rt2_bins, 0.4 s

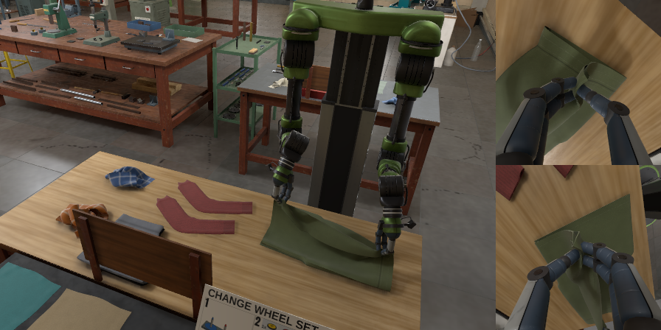R 449 -145 937, -2 1 -100, -93 36 2, 0, tips 0 -6 146, 12 11 146, -12 11 147. L 526 253 891, -2 -1 -100, 91 41 -2, 0, tips 0 6 145, 12 -10 146, -12 -9 147. Base. Camera 1612 141 1832, -80 -29 -53, -36 93 3

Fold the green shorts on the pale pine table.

0 100 128 93 128 128 128 255 128 128 128 128 128 128 128 128 128 113 128 109 128 128 128 255 128 128 128 128 128 128 128 128 128 128 128 128
